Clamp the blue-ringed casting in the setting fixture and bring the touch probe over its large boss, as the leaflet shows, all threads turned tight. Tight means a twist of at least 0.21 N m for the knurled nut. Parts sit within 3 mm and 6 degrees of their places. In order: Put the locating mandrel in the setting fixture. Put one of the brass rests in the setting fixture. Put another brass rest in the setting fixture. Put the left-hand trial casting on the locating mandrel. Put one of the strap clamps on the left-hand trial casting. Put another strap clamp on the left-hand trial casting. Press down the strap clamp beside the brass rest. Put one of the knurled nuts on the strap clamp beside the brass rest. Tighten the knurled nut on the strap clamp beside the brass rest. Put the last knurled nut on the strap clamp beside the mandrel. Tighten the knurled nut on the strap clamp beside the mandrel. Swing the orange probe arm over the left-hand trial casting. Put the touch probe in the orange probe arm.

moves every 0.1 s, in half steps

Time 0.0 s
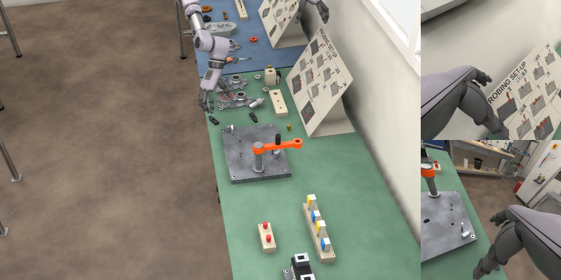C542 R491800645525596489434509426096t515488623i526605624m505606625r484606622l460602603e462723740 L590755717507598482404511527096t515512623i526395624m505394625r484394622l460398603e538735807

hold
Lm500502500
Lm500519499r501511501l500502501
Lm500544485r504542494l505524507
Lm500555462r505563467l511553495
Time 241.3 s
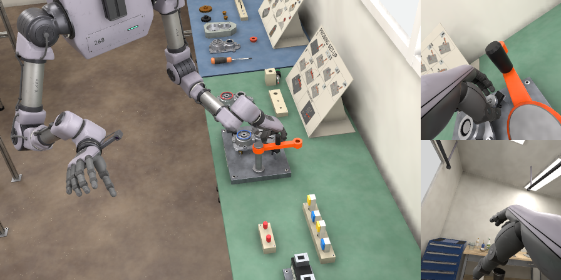C542 R421718454541544420479419445096t515488623i526605624m505606625r484606622l460602603e340748545 L540813592500600500406500466036t515479624i523427625m505427625r489460566l473463559e457757641

L498500514502466501500
L499500507502474501500r500500501
L499500504500486500500
hold
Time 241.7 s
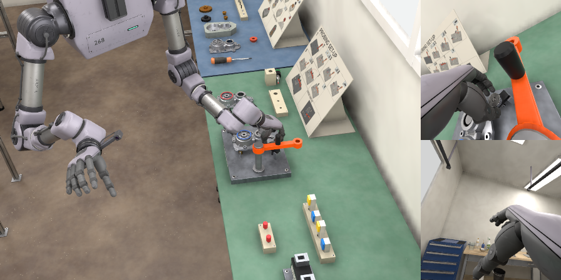C542 R421718454541544420479419445096t515488623i526605624m505606625r484606622l460602603e340748545 L539813595500600500414500449035t515478624i523428625m505428625r489460566l473463559e459757638

hold
hold
L502500494
L504500490500502500500
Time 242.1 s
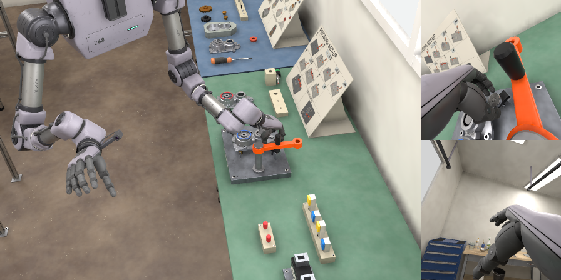C542 R421718454541544420479420445096t515488623i526605624m505606625r484606622l460602603e340748545 L540813594500600500414500449035t515478624i523428625m505428625r489460566l473463559e459757638

L504500490
hold
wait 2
Lt500496500i500503500m500503500
Lt500495500i500504500m500505500
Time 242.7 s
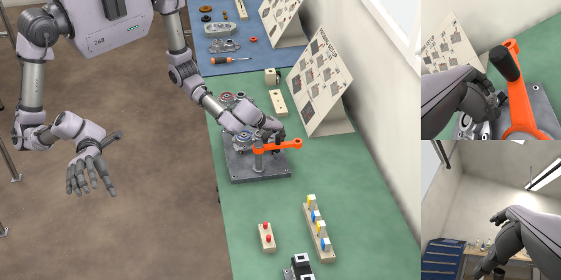C542 R421718454541544420479420445096t515488623i526605624m505606625r484606622l460602603e340748545 L540813593500600500414500449034t515478624i523429625m505429625r489460566l473463559e459756637

Lt500495500i500504500m500505500
Lt501500500i500505500m500505500
Lt500501500i500505500m500505500
Li500505500m500505500
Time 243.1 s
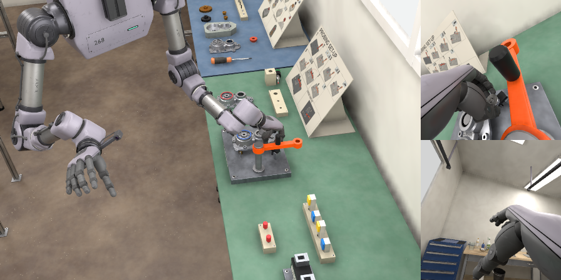C542 R421718454541544420479420445096t515488623i526605624m505606625r484606622l460602603e340748545 L540813593500600500414500449026t515476625i522435625m505435625r489460566l473463559e459756637

Lt500499500i500501500m500501500
Lt501486497i500504499m500504498r500500499l500500499
Lt502473492i499510496m500510495r500500497l500500498
Lt503466487i499515494m500515493l500500497
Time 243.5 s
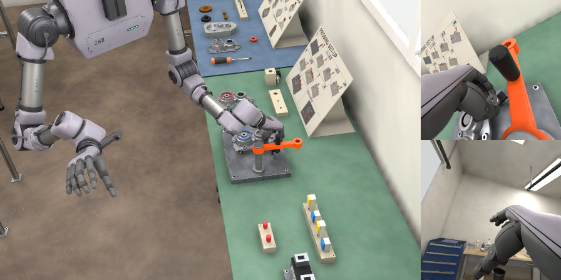C542 R421718454541544420479419445096t515488623i526605624m505606625r484606622l460602603e340748545 L540813593500600500414500449022t514473624i522436625m505436625r489460564l473463558e459756637

Lt504469488r500500497
Lt505468488i499516495m500516493r500500497l500500498
L500498500501508498500l500500498
L500498500501524498500r500500497l500500498
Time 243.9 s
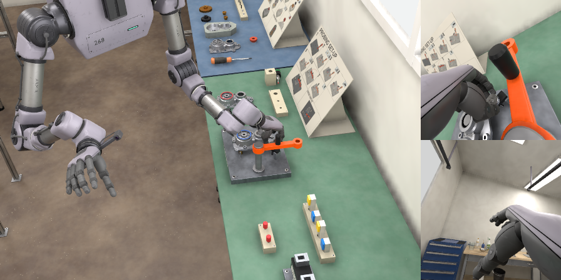C542 R421718454541544420479420445096t515488623i526605624m505606625r484606622l460602603e340748545 L540813593500600501411501454021t515472624i522436625m505437625r489460561l473463555e459757637

L500500500500534500500
L502500501499536502500i499517494r500499497l500499498
L500500500499538502500
L501500498498538499500
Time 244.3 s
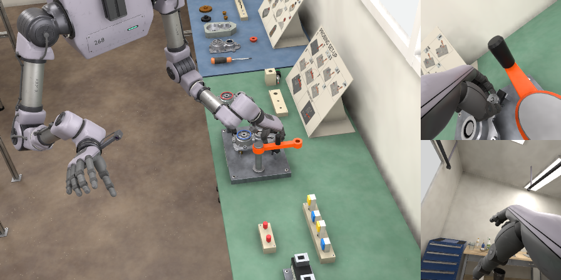C542 R421718454541544420479420445096t515488623i526605624m505606625r484606622l460602603e340748545 L539813594500600501402500479020t519472624i522436625m505438625r488459558l473462553e457757644

L501498498498536499500t499469488m500513494r500499498l500499499
L503498497500536500500
L501498496500530500500t496469488r500499499l500499499
L501498496
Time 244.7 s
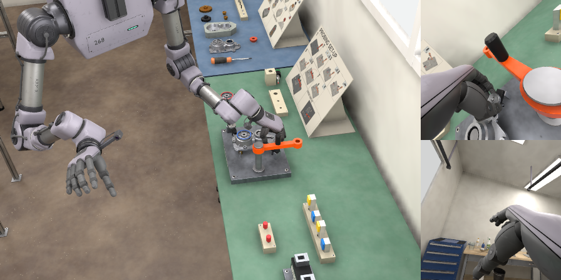C542 R421718454541544420479420444096t515488623i526605624m505606625r484606622l460602603e340748545 L539813594500600501400500502020t520472624i522436625m505439624r488458556l472461552e456756650

hold
Lt495469488r500499499l500499499
hold
L501500498500500500500
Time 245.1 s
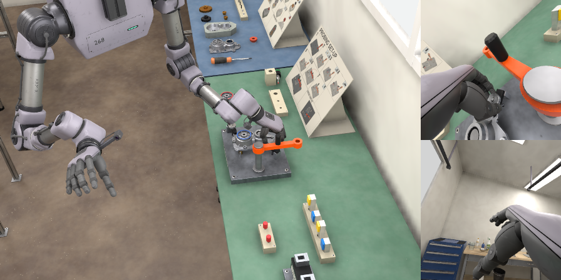C542 R421718454541544420479420445096t515488623i526605624m505606625r484606622l460602603e340748545 L539813594500600501400500502020t519472624i522436625m505439625r488457555l472460551e456756651

Lt495469488
hold
hold
L500500500500500500500t494469488
hold
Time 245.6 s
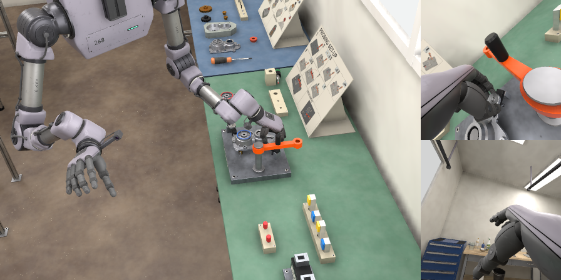C542 R421718454541544420479420445096t515488623i526605624m505606625r484606622l460602603e340748545 L539813594500600501400500500020t517472624i522436625m505439625r488457555l472460551e456756650

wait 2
Lt497478492i499512496m500508496
Lt499493498i500504499m500503499
Lt500501500i500499500m500499500
hold
Lt499500500i500499500m500499500
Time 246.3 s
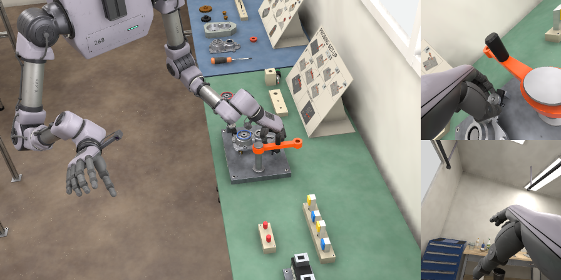C542 R421718454541544420479420445096t515488623i526605624m505606625r484606622l460602603e340748545 L540813594500600501400500501025t518475625i522434626m505437625r488457555l472460551e456756651

Lt499500500m500499500
Lt499502500i500497500m500497500
Lt499506500i501494500m500491500r500501503l500501503
Lt498506500m500489500r500501505l501502505
Lt498503500m500493500r500501505l501502506
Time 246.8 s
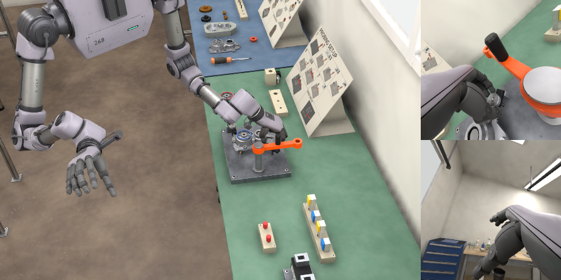C542 R421718454541544420479420445096t515488623i526605624m505606625r484606622l460602603e340748545 L539813594500600501400500501036t516480625i523428626m505429625r488458558l473461553e456756651

Lt499500500m500498500r500501505l500501505
Lm500501500r500501505l500501504
Lt500499500r500501505
Lr500501503
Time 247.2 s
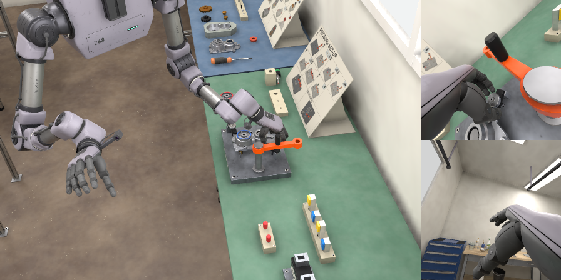C542 R421718454541544420479420445096t515488623i526605624m505606625r484606622l460602603e340748545 L539813594500600501400500501038t515480625i523427626m505427625r489459564l473463559e456756651

Lt500499500
hold
hold
L501484498500502500500
L501468496498504499500
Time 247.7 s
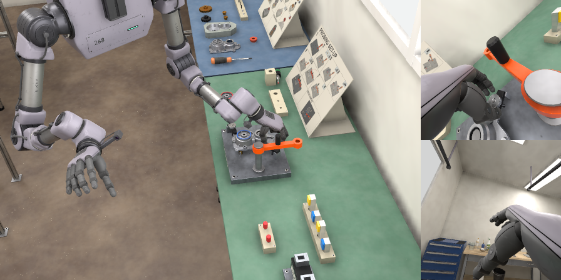C542 R421718454541544420479420445096t515488623i526605624m505606625r484606622l460602603e340748545 L540811594500600501400500502037t515479625i523427626m505427625r489460566l473463559e456756651

L501458496
L498456499
L500464500
L500476500
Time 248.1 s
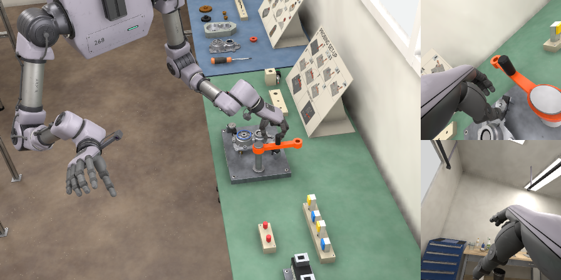C542 R421718454541544420479420445096t515488623i526605624m505606625r484606622l460602603e340748545 L540803593501600500400501503037t515479625i523427626m505427625r489460566l473463559e456756652

L500488500
hold
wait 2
Lt499501500i500498500
Lt500508501i501490502m500508496
